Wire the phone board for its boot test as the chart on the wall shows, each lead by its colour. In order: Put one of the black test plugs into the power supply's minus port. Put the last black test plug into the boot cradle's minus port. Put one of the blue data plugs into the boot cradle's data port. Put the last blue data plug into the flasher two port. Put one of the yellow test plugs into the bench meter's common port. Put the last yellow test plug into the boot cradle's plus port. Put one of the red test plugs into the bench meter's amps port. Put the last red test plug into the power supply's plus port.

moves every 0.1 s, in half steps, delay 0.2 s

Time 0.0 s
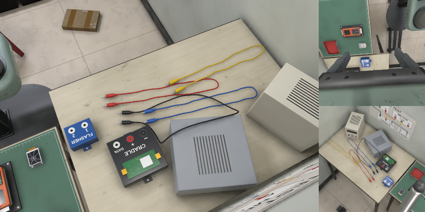C564 R383611305500600500458500591110e342589377

hold
B503500500
B511500500
B522500500
B533500499
B542500499
B550500499
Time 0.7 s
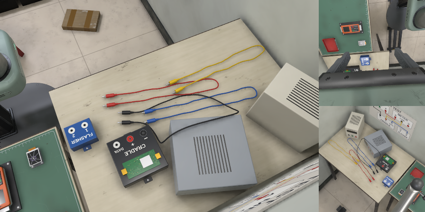C564 R391611309500600500458500591110e350589381

B556500499
B561501499
B564501499
B565500499
B564500499
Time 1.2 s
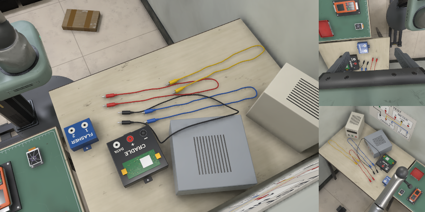C564 R419611322500600500458500591110e379589394

B561501499
B557501499
B551500500
B543500500
B534500499
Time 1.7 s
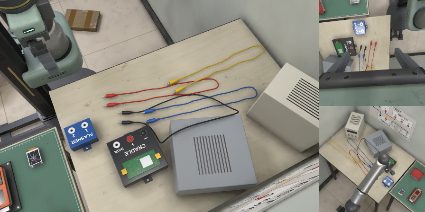C564 R449611336500600500458500591110e409589408

B524501499
B514501500
hold
hold
hold
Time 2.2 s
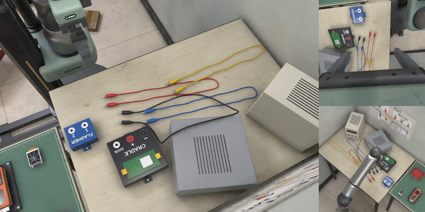C564 R460611341500600500458500591110e419589413

hold
hold
R516526497500500500460
R533554492498502502460
R545578489497508517460
R550592486494516532460
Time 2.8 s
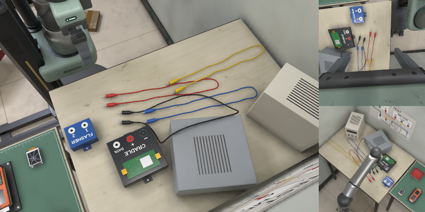C564 R461615341500600500459500591080e420589413

R554600484489520541467
R550598484489522547500
R550598486489524549500
R552598486489526549500
R548596487487526549500
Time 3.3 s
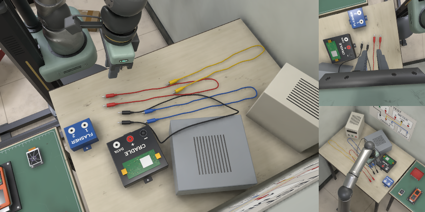C564 R475641337465593496476495597023e439596405

R546596487489522547500
R537588491492516534500
R525576493496510519500
R507558495
R496540499
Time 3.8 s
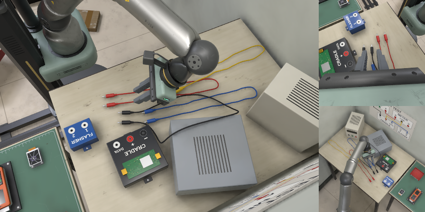C564 R487666333430572498497500600023e463615395

R494520501500500500500
hold
hold
hold
hold
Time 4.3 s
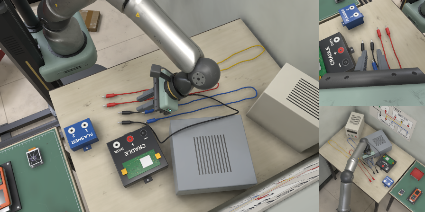C564 R487674333429570499498500600023e464616395

R482514499
R465530501500498500500
R463538499500496500500
R469542500
R473538499
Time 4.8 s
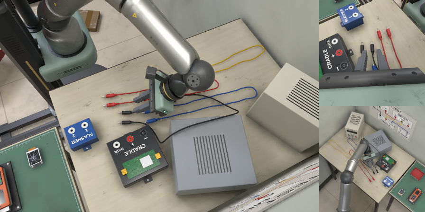C564 R482678333429571498497500600023e462613396

R480530500
R485522499
R489516498
R496510499
R500506500
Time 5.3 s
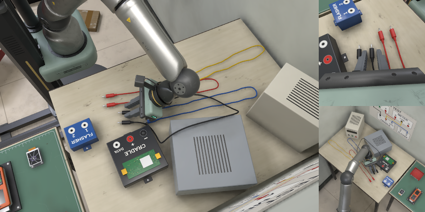C564 R477687333429570497496500600023e461612396

hold
R500504500500498498477
hold
R500504500500500500500
hold
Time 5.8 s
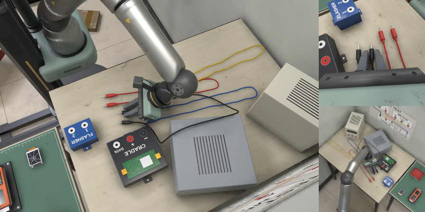C564 R476688333430571497495500600011e460612396

R502488500
R508458498
R516438501
R525440505
R523458506
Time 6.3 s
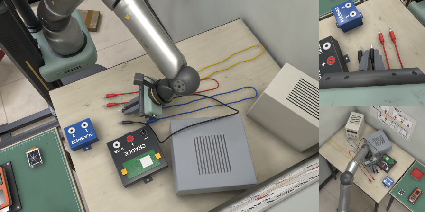C564 R478680333430571497496500600011e460611397

R513482502
R502496500
hold
hold
hold
R511472504500494500500
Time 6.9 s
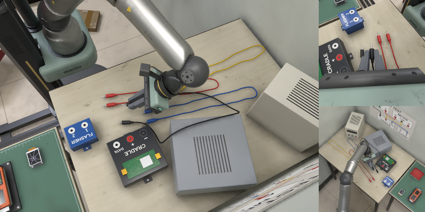C564 R481674334429571497496500600011e460611397

R526444509500486500500
R541430514500468500500
R554430514500450500500
R563440519500440500500
R567454520500440500500
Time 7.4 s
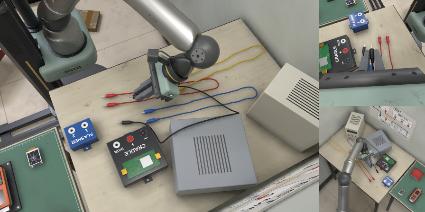C564 R490660336432571480472500596011e459608403

R571468521500440500500
R576476524498440500500
R580484525498440500500
R583490527500440500500
R583494529502438500500
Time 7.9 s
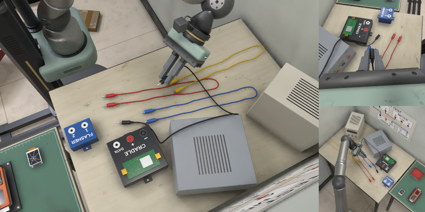C564 R510651343454570446424500565011e456603413

R583498529500438498500
R583502531500440498500
R584508533500440500500
R584514533500440500500e486492501
R582518533500440498500
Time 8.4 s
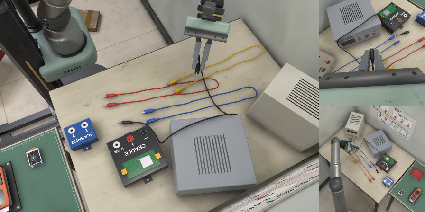C564 R534651351491571430401499512011e452600418

R577528532502440498500
R573538533502440500500
R567550530500440500500
R560560527500440498500
R558572526502440498500
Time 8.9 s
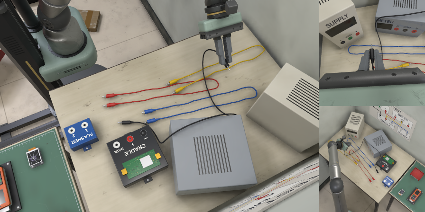C564 R555660360531571436411499455011e450599417

R559580519502446500500
R556568504500466500500
R549548491500484500500
R536524485502494500500
R519508484
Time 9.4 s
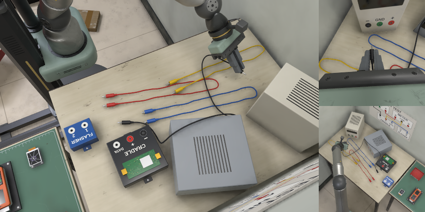C564 R571678364554570454435499424010e457604410

R508500490
hold
hold
hold
hold
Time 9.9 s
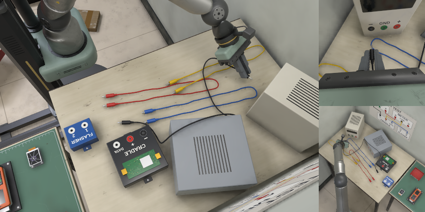C564 R573678362554571455436500424011e459606408

R517500482
R534502467500502500500
R534502467
R524498479
R517498484
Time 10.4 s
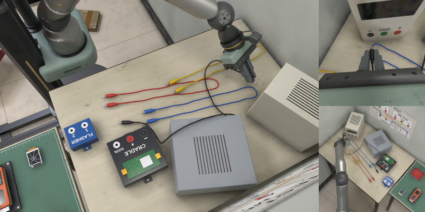C564 R579679357554571454435500424011e463611404

R514500487
R510500490
R511500492
R511500492
R510500490
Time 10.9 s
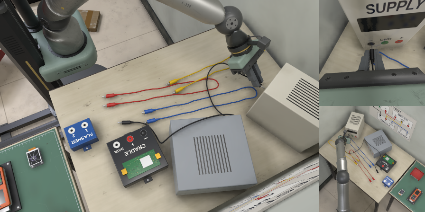C564 R583679353554571454435500424011e466614402

R512500488
R514502487
R514504487
R517504482498500498500
R515504485
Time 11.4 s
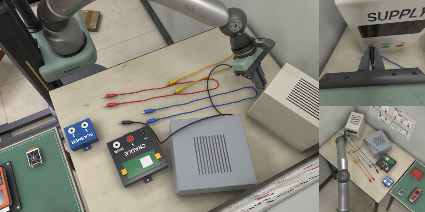C564 R585679351553571454435500424011e468617400

hold
hold
R507504493
R503504495
R500504498
R498504500
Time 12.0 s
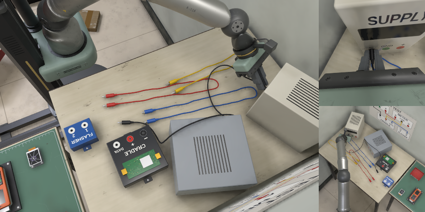C564 R585679351553571454435500424011e469617400

hold
hold
R498504500500502502512
hold
R498504500500500500500
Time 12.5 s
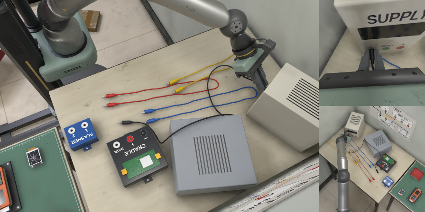C564 R585679351554570454435500424011e469617401

R498500502
R489488506
R471468518
R443460513500512500500
R417466493500534500500
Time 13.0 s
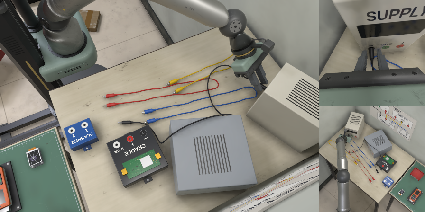C564 R583677352554570453435500424023e465613402

R410478477500550502500
R417486471500556502500
R425492472500560500500
R428494473500562500500
R427496471500562500500e515510503
